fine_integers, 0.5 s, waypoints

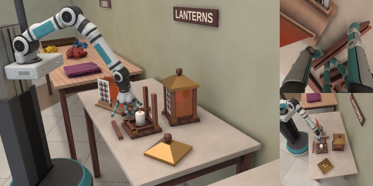R 644 1 40, 4 17 -98, 63 -77 -11, 18, tips 0 -18 145, 95 -31 143, 8 14 145, -8 14 145, -96 -31 143. Base. Camera 1069 -1438 730, -22 91 -36, 98 21 -7
64440,68,3981,-28201,-9961,-1469,1778,0,-1801,14545,9514,-3073,14311,781,1438,14477,-771,1435,14505,-9597,-3124,14255,0,0,0

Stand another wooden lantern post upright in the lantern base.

65256,-2956,9736,-29315,-13949,739,281,0,194,13344,10033,-3266,13941,668,-58,13771,-666,-176,13701,-10000,-3248,13944,9,-17,0
